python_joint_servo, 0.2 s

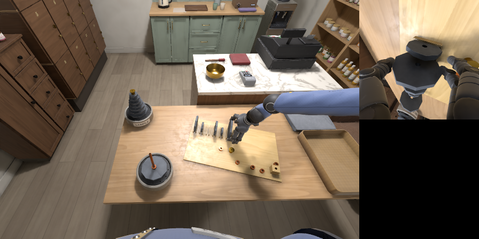R joints 83 55 -121 102 -32 -16 -45, 756 -338 879, 33 19 -93, -94 13 -31, 121, tips 0 -72 178, 15 79 178, -15 64 181. Torso joints 916. Base. Head 0 50. Camera 134 -9 1728, 64 0 -77, 0 -100 -1
arm.servo_j([1.453, 0.957, -2.113, 1.787, -0.564, -0.282, -0.783])
arm.gripper.move(0.121)
arm.move_thumb(0.000, -0.072, 0.178)
arm.move_index(0.015, 0.079, 0.178)
arm.move_middle(-0.015, 0.064, 0.181)
torso.move(0.916)
base.move(0.000, 0.000, 0.000)
head.move(0.001, 0.872)

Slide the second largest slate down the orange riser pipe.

arm.servo_j([1.458, 0.960, -2.112, 1.793, -0.572, -0.279, -0.779])
arm.gripper.move(0.106)
arm.move_thumb(0.000, -0.054, 0.180)
arm.move_middle(-0.015, 0.043, 0.181)
